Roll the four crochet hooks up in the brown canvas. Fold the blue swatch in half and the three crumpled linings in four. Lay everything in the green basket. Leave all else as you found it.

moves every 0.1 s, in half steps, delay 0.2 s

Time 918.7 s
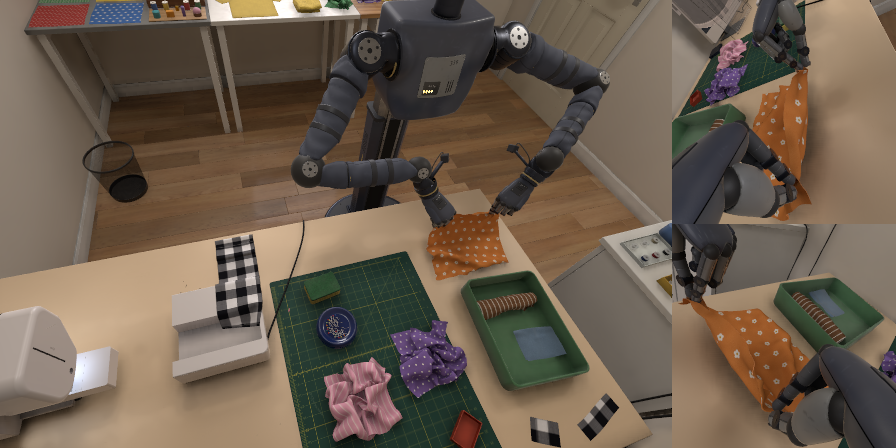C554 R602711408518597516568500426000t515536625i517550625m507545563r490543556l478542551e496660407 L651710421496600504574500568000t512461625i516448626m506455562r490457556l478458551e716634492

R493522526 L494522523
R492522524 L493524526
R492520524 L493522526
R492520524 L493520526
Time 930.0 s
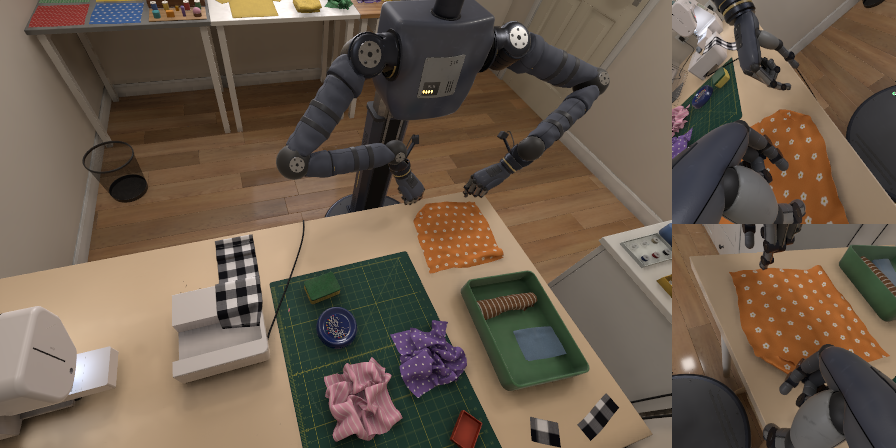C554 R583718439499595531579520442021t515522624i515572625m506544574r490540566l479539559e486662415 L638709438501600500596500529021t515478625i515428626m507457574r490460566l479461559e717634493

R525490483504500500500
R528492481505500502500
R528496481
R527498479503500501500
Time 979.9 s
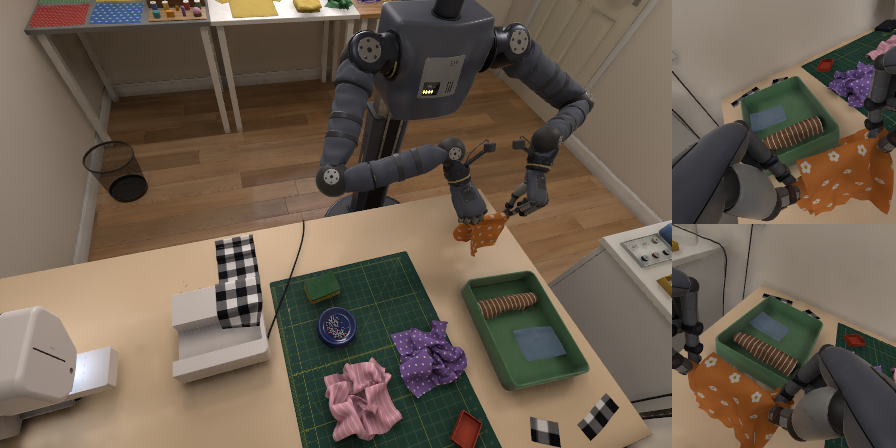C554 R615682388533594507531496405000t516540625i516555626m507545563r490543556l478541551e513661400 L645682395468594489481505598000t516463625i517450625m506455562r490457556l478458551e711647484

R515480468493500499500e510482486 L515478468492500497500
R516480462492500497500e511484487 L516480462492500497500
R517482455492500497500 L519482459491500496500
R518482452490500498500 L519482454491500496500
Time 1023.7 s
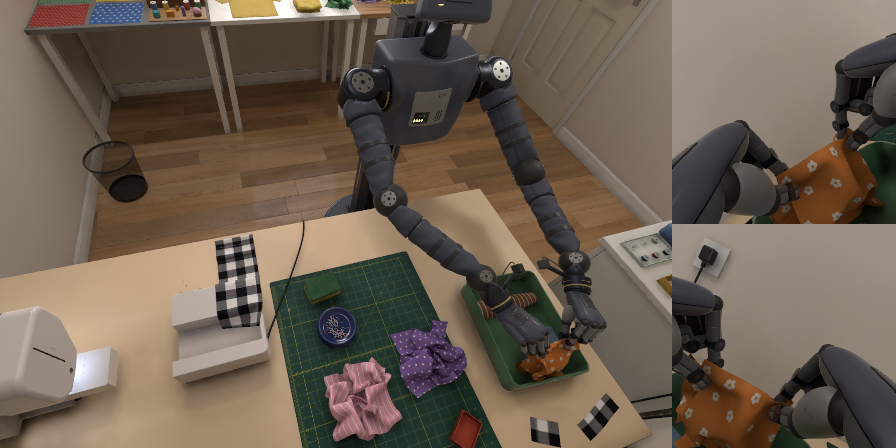C554 R644705305547574452529435430000t515541625i516556626m507545562r490543556l478541551e551676396 L666707311476574437498564576000t516462626i517447626m507455563r490457556l478458551e675682439

R491510523510500502500 L494510523509500504500e532492517
R494510523510498502500 L492510524509500504500e527494517
R494512523511498503500 L492512524511502503500e522498516
R494512523511500503500 L492512524511502503500e516502514
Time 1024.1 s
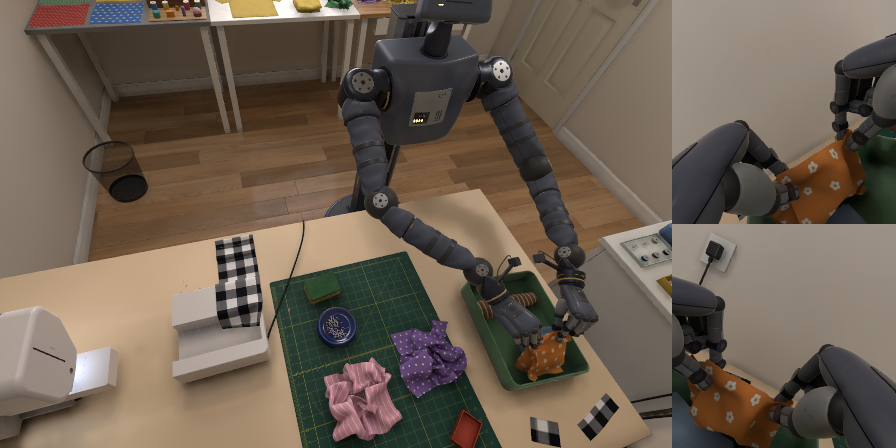C554 R642707311546577456529440425000t515541625i516556626m507545562r490543556l478541551e545677395 L665709316474577441497560580000t516462626i517447626m507455563r490457556l478458551e682681443

R493512522511500503500 L494512523511500503500e513504516
R495510521508500503500 L493512522511500503500
R495510521509500504500 L495512521511500503500
R493514522511500503500 L495512521511500503500
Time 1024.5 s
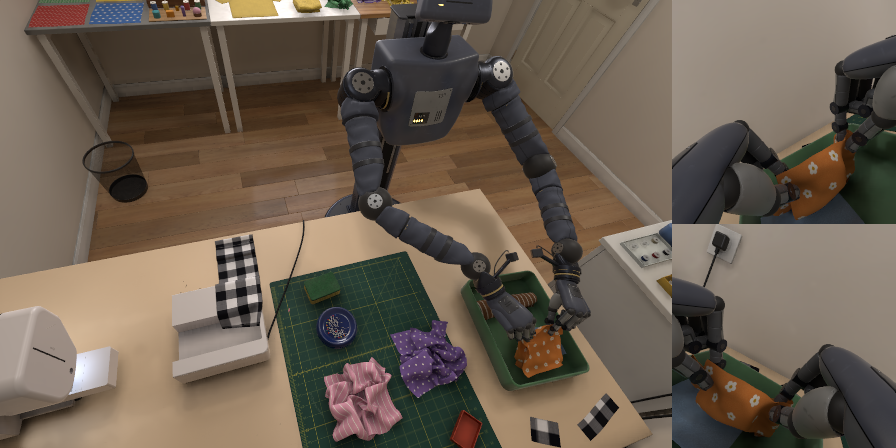C554 R641710316545581463531447421000t515541625i516556626m507545562r490543556l478541551e542676394 L663712321473581448496554584000t515462626i517447626m507455563r490457556l478458551e685682446

R494512519513500502500 L494512519511500503500
R494514519513500502500 L496512518510500502500
R496512518511498503500 L496512518510500502500
R495512516511500503500 L496512518511500503500
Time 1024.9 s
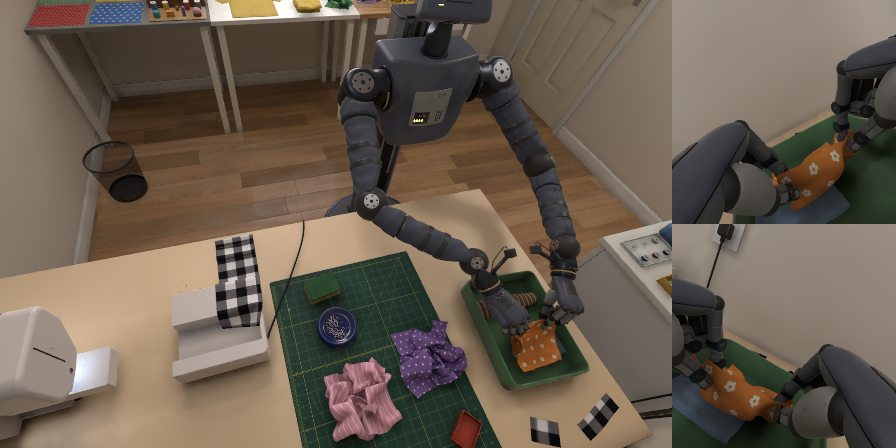C554 R640713321543585469532454417000t515541625i516556626m507545562r490543556l478541551e540676393 L662715326471584454495547588000t515462626i517447626m507455563r490457556l478458551e686683448

R497508515511500503500 L494510514511500503500
R497508515511500503500 L496510513510500502500
R496508513508500503500 L496508513510500502500
R497508511508500503500 L498506513508500503500
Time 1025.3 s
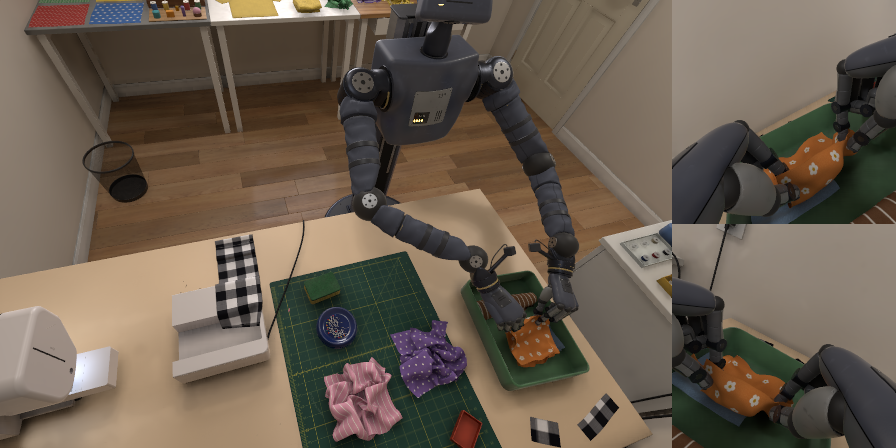C554 R639715324541588476533461414000t515541625i516556626m507545562r490543556l478541551e538675393 L661717330469587460494540592000t515462626i517447626m507455563r490457556l478458551e687683450

R497508511508500503500 L497506511508500503500
R497506511508500503500e495490494 L498506510508500503500
R496504509508500503500 L497504508508502503500
R497502506507500501500 L497502508508502503500
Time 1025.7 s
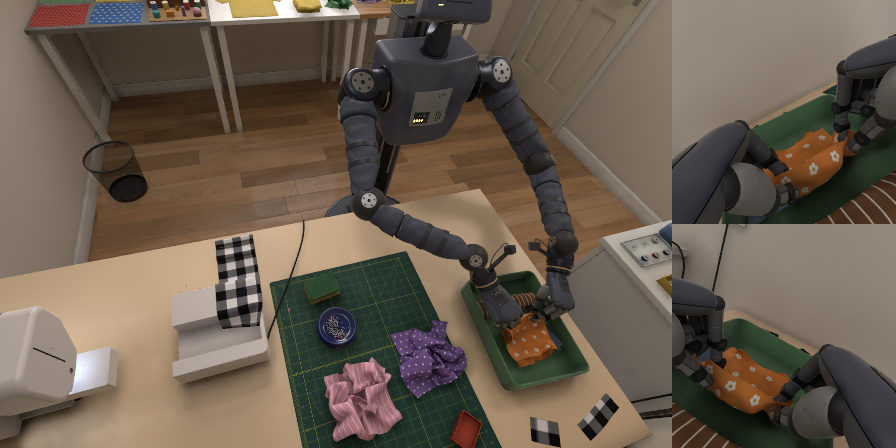C554 R638717327540590482534467412000t515541625i516556626m507545562r490543556l478541551e538675392 L660719332468588466493534594000t515462626i517447626m507455563r490457556l478458551e688683450

R499504507505500502500 L497504508507500501500
R499504507505500502500 L498504505
L497502504503500501500
L499500503
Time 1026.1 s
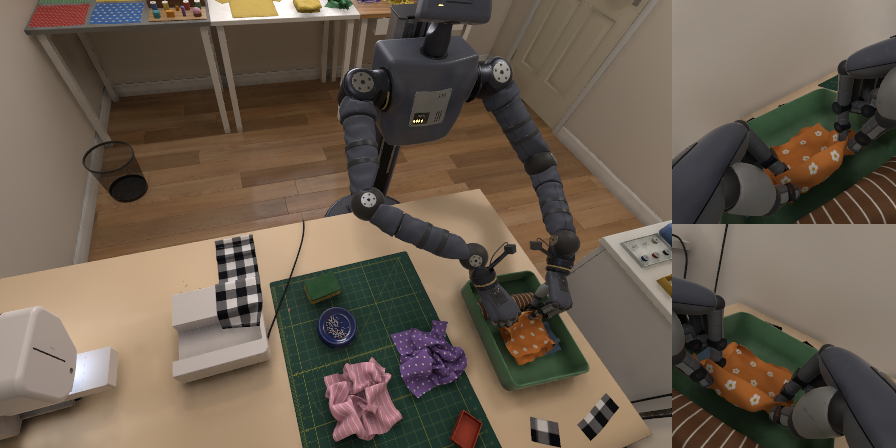C554 R637718329538591486534472410000t515541625i516556626m507545562r490543556l478541551e537674392 L660720334467590471493529596000t515462626i517447626m507455563r490457556l478458551e688683450

hold
hold
hold
R498500505495500498500 L499500503495500498500
R497498508489500497500 L498498505489500497500
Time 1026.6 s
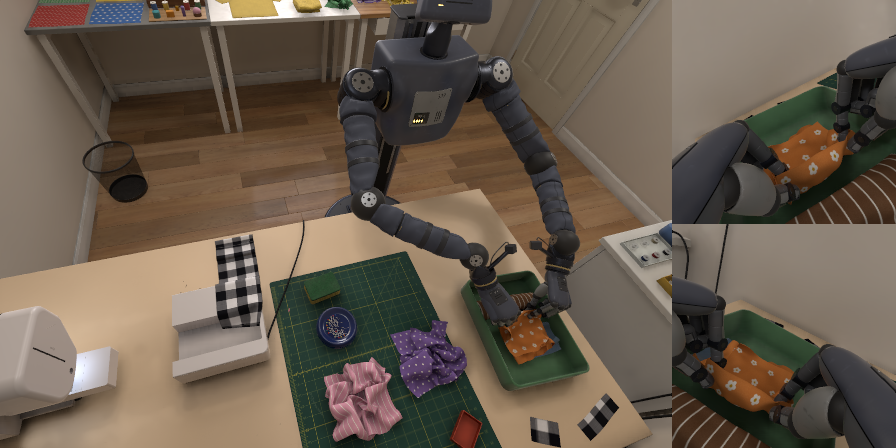C554 R637718329538591487534473410000t515541625i516556626m507545562r490543556l478541551e537674392 L660720335466590472493528596000t515462626i517447626m507455563r490457556l478458551e688683450

R497498508487500498500 L498498510487500498500
R497496508487500498500 L497496511487500498500
R497500508489500497500 L498500510489500497500
R497498508489500497500 L497500508489500497500
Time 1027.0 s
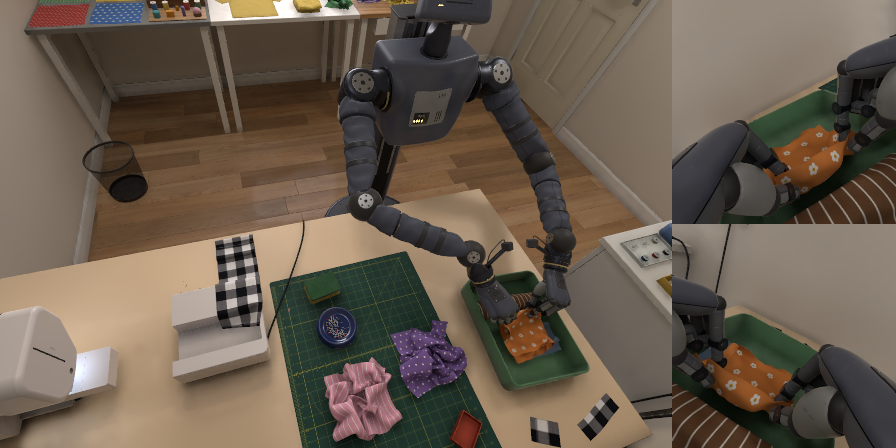C554 R637718330540590480534466412000t515541625i516556626m507545562r490543556l478541551e535677393 L659720336468588465494535594000t515462626i517447626m507455563r490457556l478458551e689685454

hold
R499500503497500499500
L500498500
hold
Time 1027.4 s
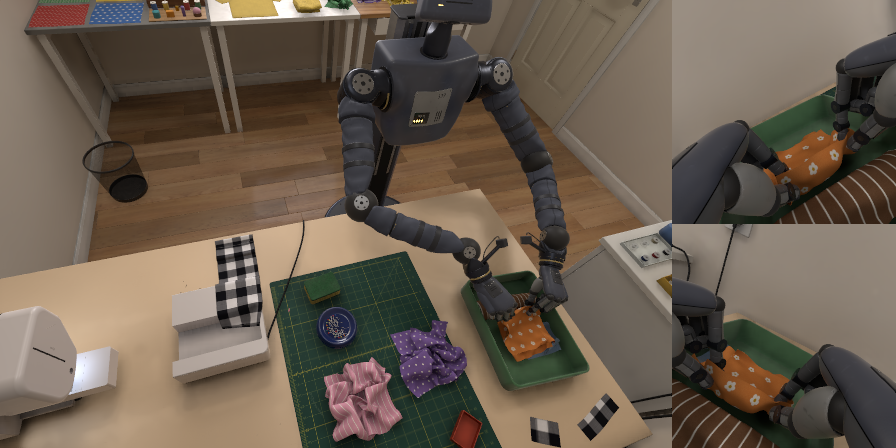C554 R637717331541588475533460414000t515541625i516556626m507545562r490543556l478541551e534679394 L659720337470586460494541591000t515462626i517447626m507455563r490457556l478458551e689687456

hold
Rt500506497i501494497m500500502r500499502l500499501 Lt502481492i503516493m500501502r500501502l500501501
Rt500493499i500505499m500499507r500499504l501498506 Lt500500497i500498498m500502507r500501503l501501503
Rt500485499i499513499m500497508r500497507l501498505 Lt499512499i497484500m500500508r500502508l501502507
Rt500483500i499514500m499499508r500498508l500499504 Lt498515499i496484499m500499507r500501505l501501505
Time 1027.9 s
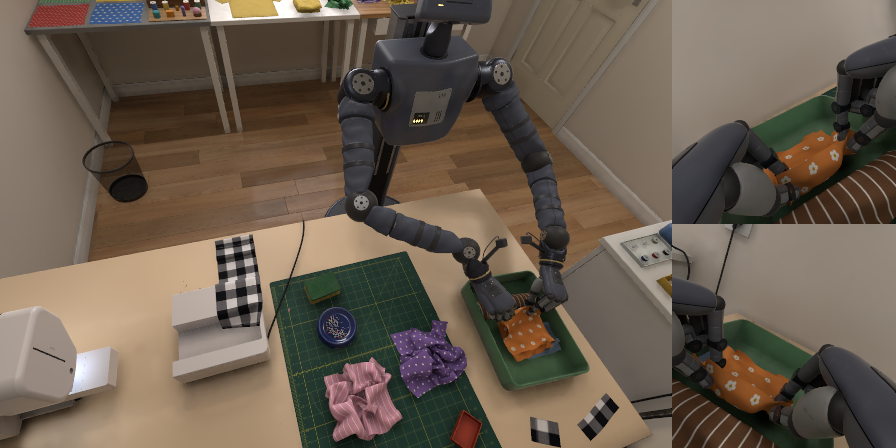C554 R637718332541588475533460415000t515540625i516556626m507545563r490542557l478541551e534679394 L659720337469586460494540591000t517462625i518446626m507455564r490458557l478459551e690687456

Rt500488500m499500505r500499505 Lt499515500i497485499m500500503
Ri500504500m500501503r500500502l500500502 Lt500506500i500495499m500500502r500500502l500500502
Rt500499500m500500502r500500502 Li500499500m500500502
Ri500499500r500500501 Li500501501l500500502
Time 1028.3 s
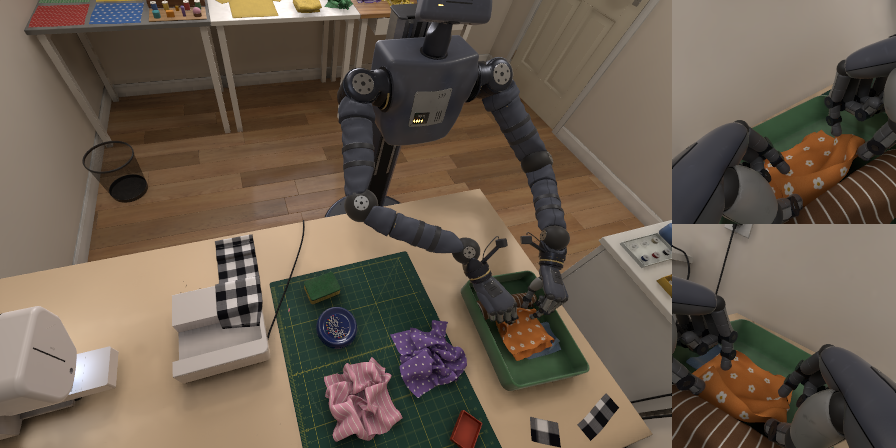C554 R637718332541588475533460415017t515524624i515570625m506543573r490540565l478539556e534679394 L659720337469586460494540591018t515476624i515430625m507456572r490459563l479460557e690687456

Rm500500501l500500502 Lm499500501r500500502
Lm499501501
hold
Lr500501501
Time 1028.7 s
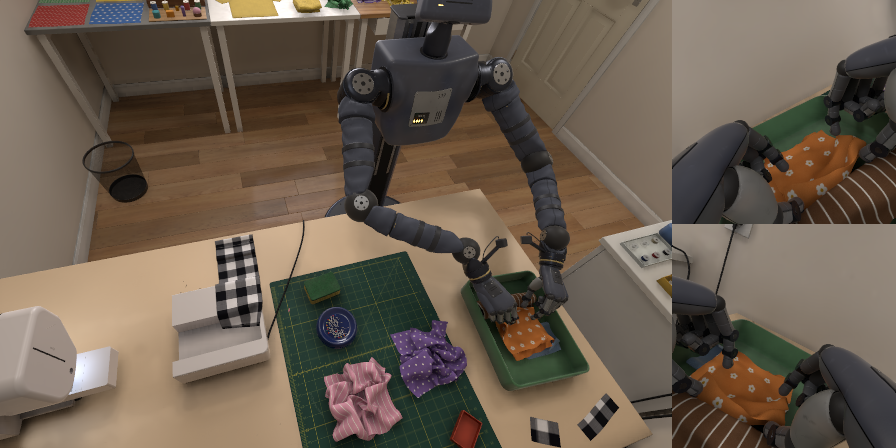C554 R637718332541588475533460415017t515524624i516569625m506543574r490540566l478539559e534679394 L659720337469586460494540591018t515476624i515430626m506456573r490459565l479461559e690687456

Rl501500500
R500498500
R500496500 L498496501
R499492503 L499492503
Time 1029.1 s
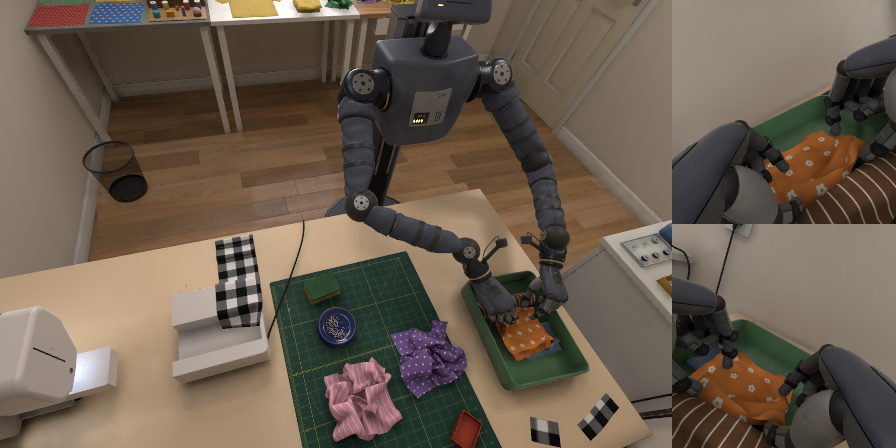C554 R637718332541588475533460415017t515524624i516569625m506543574r490540566l479539559e534679394 L659720337469586460494540591017t515476624i515430626m506457574r490460566l479460559e690687456

R497486504 L500486504
R498480505 L499480507
R497474506 L499476507
R494470505 L500472509
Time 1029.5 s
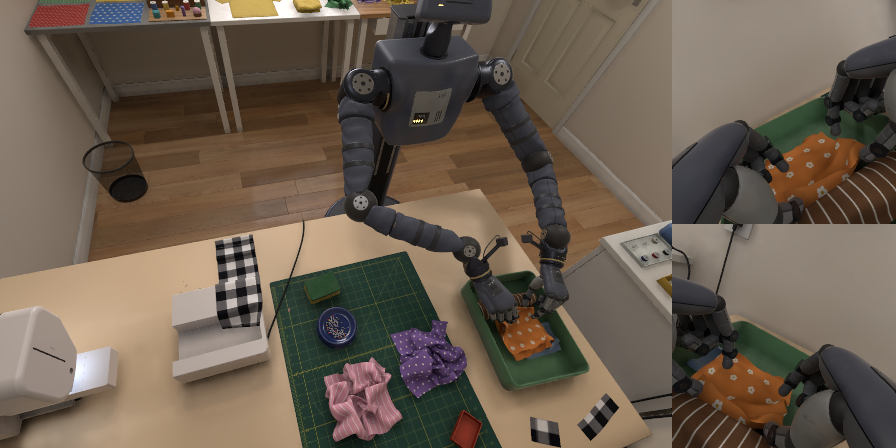C554 R637716332541588475533460415017t515524624i516569625m506543574r490540566l479539559e533679394 L659718337469586460494540591017t515476624i515430626m506457574r490460566l479460559e690687457

R493470504503500501500e487478489 L502470508502500499500
R494472505505498502500 L502470508504500500500
R491474505509498504500 L504472507507500501500
R490476503510498506500 L505472509512498501500
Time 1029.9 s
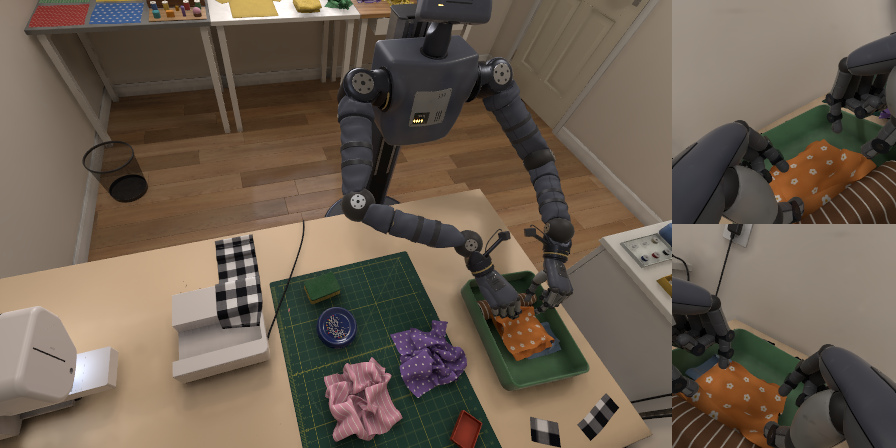C554 R635709333541588476533461414017t515524624i516569625m506543574r490540566l479539559e530675392 L659712339470587461494540592017t515476624i515430626m506457574r490460566l479460559e692685458

R489476501510500506500 L506472508512498501500
R488476502511500503500 L506474508512500501500
R485476501511498503500 L509474509513500500500
R483478502512498505500 L509474509512500498500
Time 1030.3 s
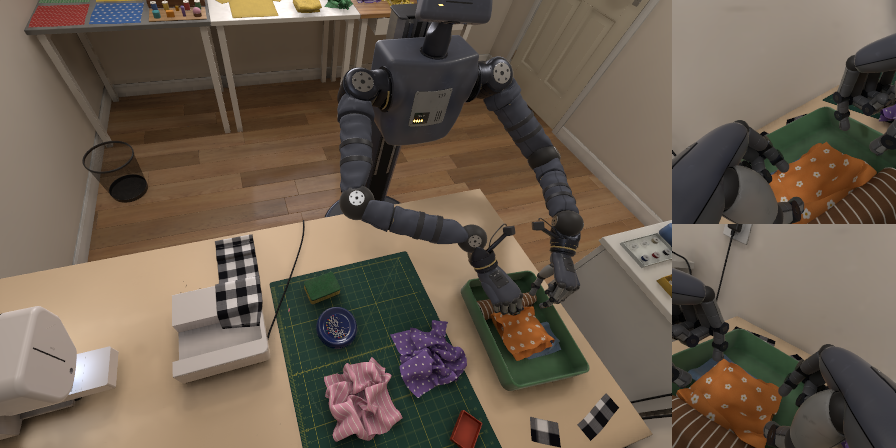C554 R633705334538591482535468412017t515524624i516569625m506543574r490540566l479539559e529670389 L660706341470589467493533594017t515476624i515430626m506457574r490460566l479460559e694681457

R482478500510500506500 L511474508511498499500
R482478500510498506500 L514476509512498501500
R482482500509498504500 L514476509511500499500
R484486499508500503500 L511482508509500500500
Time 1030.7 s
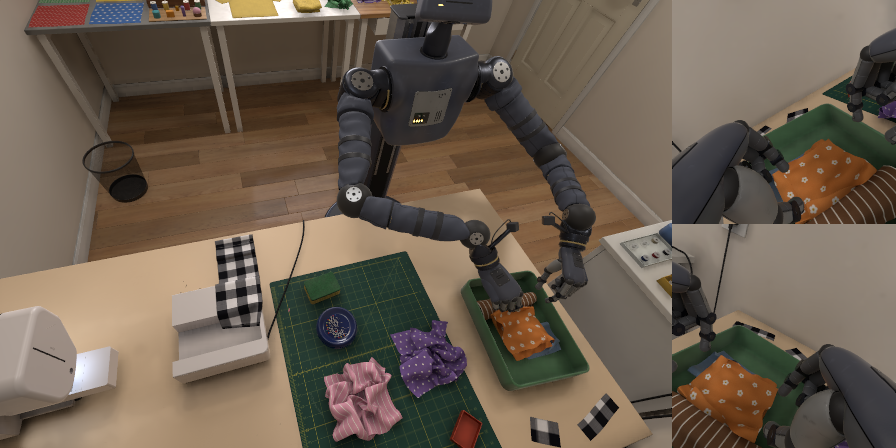C554 R629700335535593490537476410017t515524624i516569625m506543574r490540566l479539559e526665388 L663701343470592475492524597017t515476624i515430626m506457574r490460566l479460559e696677455

R488490499506500503500 L507486505507500501500
R493492499 L505492502
R496496500503500501500 L503496501
hold
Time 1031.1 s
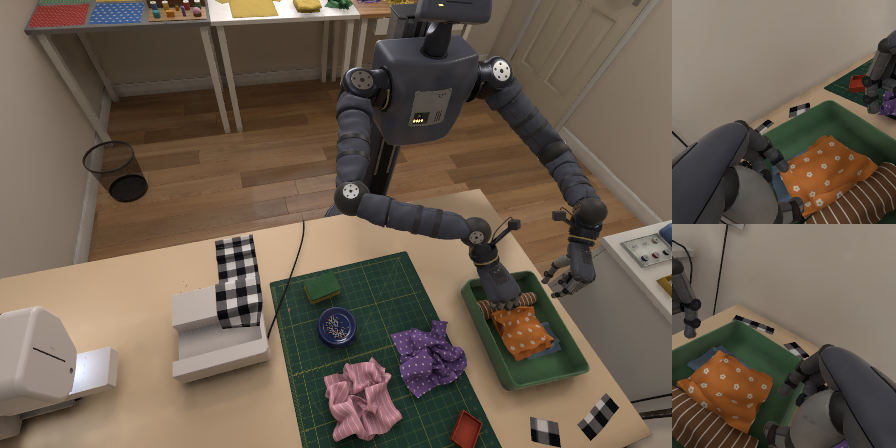C554 R626697335533594495538482409017t515524624i516569625m506543574r490540566l479539559e525663387 L665697345470593480492518598017t515476624i515430626m506457574r490460566l479460559e697674454

hold
hold
R494498501 L494498501
R485496501 L488496502e502494499
R471496501499498503500 L478496505502500499500
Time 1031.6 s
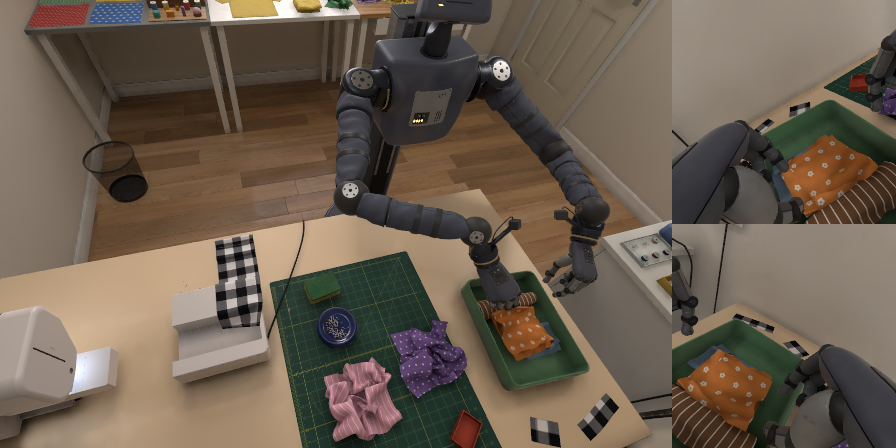C554 R626697335533594496538483409017t515524624i516569625m506543574r490540566l479539559e524663387 L665697345470593480492518598017t515476624i515430626m506457574r490460566l479460559e697674454

R460496501e463488499 L471492504
R451494501501498502500 L460494505502502499500
R444492500501498502500 L455494505
R441494499499496503500 L454494506
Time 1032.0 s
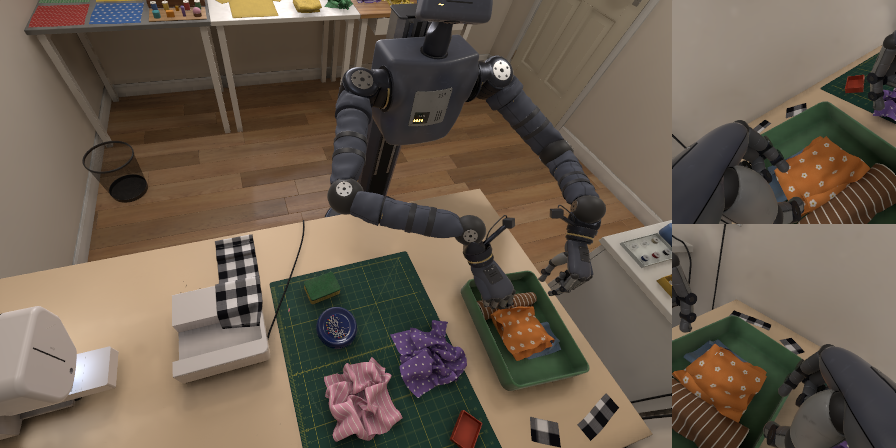C554 R619696335531595496539483409017t515524624i516569625m506543574r490540566l479539559e517661387 L660696346471594481493517598017t515476624i515430626m506457574r490460566l479460559e697674453

R441496499499496503500 L454496506500502500500
R441496499 L453498504501502497500
R441496499499498503500 L453498504
R441498499500496504500 L452498503502502499500
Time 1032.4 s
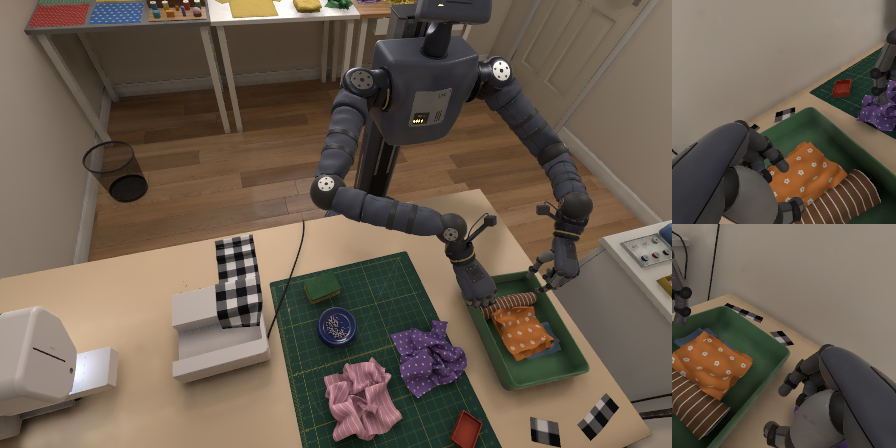C554 R607695335530595496541483410017t515524624i516569625m506543574r490540566l479539559e505660389 L650695347471594482494517598017t515476624i515430626m506457574r490460566l479460559e694675450

R440498497 L452498503
R440498497501498502500e450484517 L455498501
R440500497501498502500 L453500500500502500500
R441500495499498503500 L452502498
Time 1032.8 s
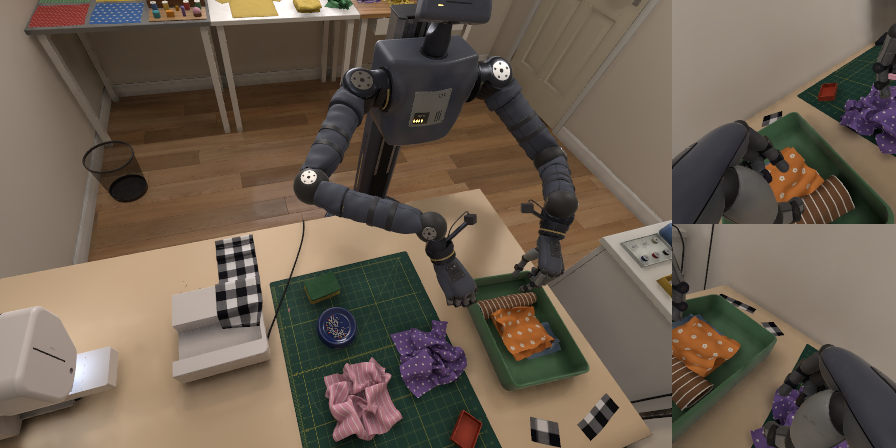C554 R594694335528596497543484411017t515524624i516569625m506543574r490540566l479539559e495658393 L640694348472594483495516599017t515476624i515430626m506457574r490460566l479460559e690676447

R441502495499496503500 L452504498502502499500
R441502495500496504500 L453504497501502497500
R441504495 L455506496
R441508495 L455508496502502499500e479500482
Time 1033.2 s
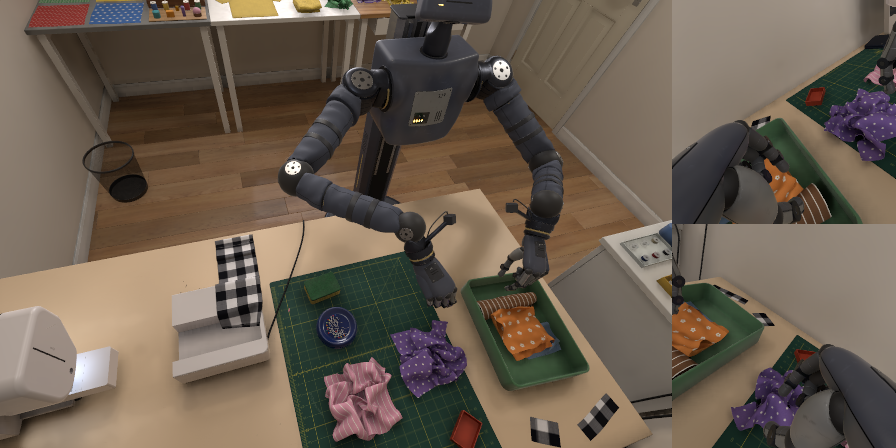C554 R581694334526596497545485412017t515524624i516569625m506543574r490540566l479539559e485656398 L630695347472595484497516599017t515476624i515430626m506457574r490460566l479460559e685677443

R440510493499498503500 L455512496502504499500
R442512492 L454512494
R444514493500498504500 L455514496500502500500
R444516493 L457514495
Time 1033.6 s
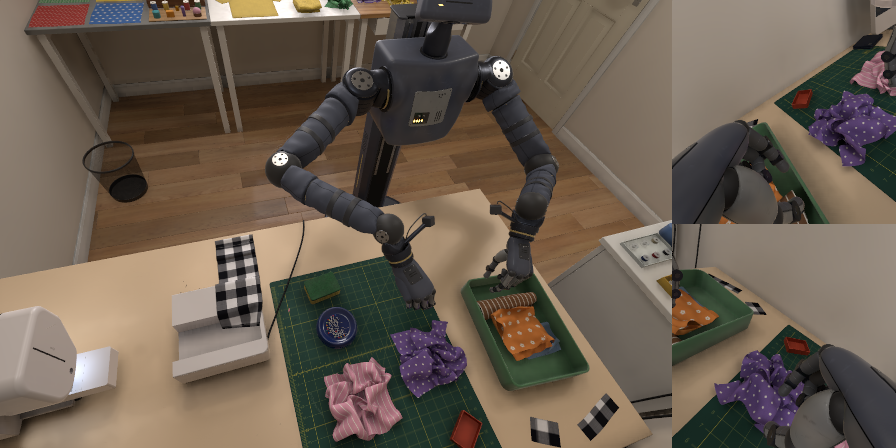C554 R568696333524597497547485413017t515524624i516569625m506543574r490540566l479539559e478655403 L620697347472595485499515599017t515476624i515430626m506457574r490460566l479460559e680678439

R444516493499498503500 L456514494502502499500
R449514493499498503500 L461514493
R458512493 L468512494
R470510495 L478508498
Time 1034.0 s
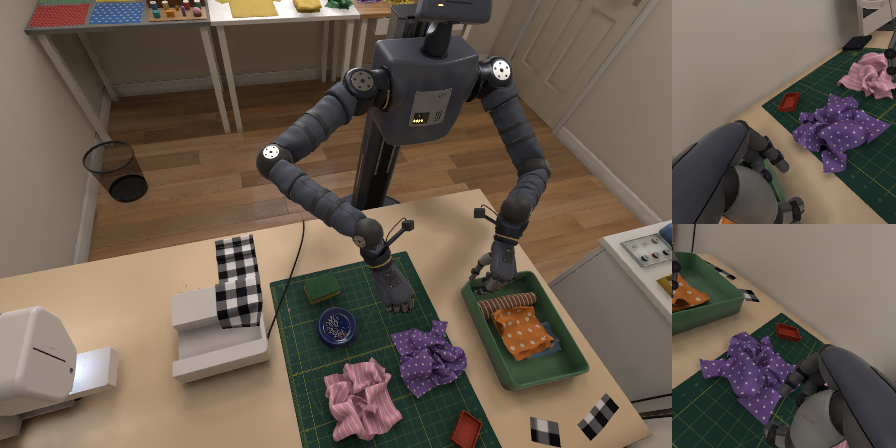C554 R556700331522597497548486413017t515524624i516569625m506543574r490540566l479539559e472654408 L610700345473595487500514599017t515476624i515430626m506457574r490460566l479460559e673680436

R481506499501498502500e492492506 L487506498500502500500
R493502499e496492502 L493504499
R497500499500500500500
hold
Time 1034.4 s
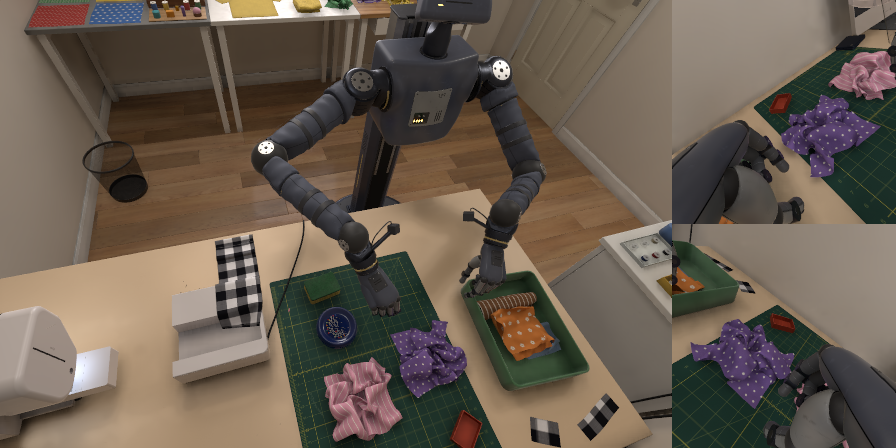C554 R550702331521598497549487414017t515524624i516569625m506543574r490540566l479539559e471653409 L606702345473595487501514599017t515476624i515430626m506457574r490460566l479460559e671680435

hold
R504500498t500499500i500501500 L500498500499502498500t500502500i500499500
R507502496501498502500 L499498498498504496500
R512506494500496504500 L497500495499508494500t500501500
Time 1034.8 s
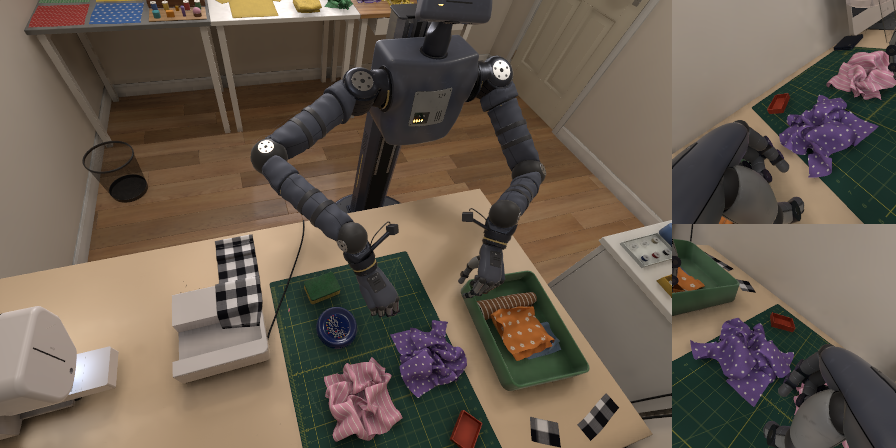C554 R550702330521598497549487414017t515524624i516569625m506543574r490540566l479539559e471653409 L606702345473595487501514599017t515476624i515430626m506457574r490460566l479460559e671680435

R515508490500494504500 L496502493497512490500
R519510488502492504500i499500500 L494502492496516488500
R520512487503492505500 L493504490496520488500
R522514486501490506500 L493504490497520486500
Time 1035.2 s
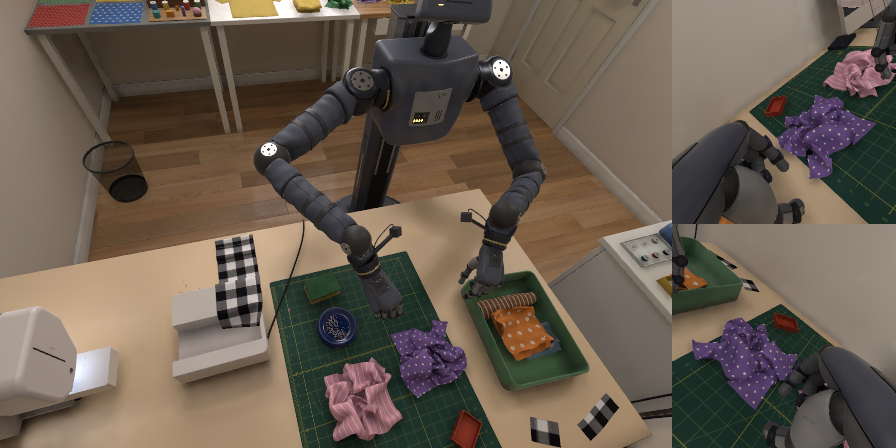C554 R552703329519598498552488416019t515523624i516570625m506543574r490540566l479539559e474654406 L605702344478597487509515598019t515477624i515430626m506457574r490460566l479460559e670678433

R522514486501490506500 L493506490497518486500
R518516486501492506500 L492508489497518486500
R518516486501492506500 L494508488496520488500
R518516486501490506500 L494510488495520487500
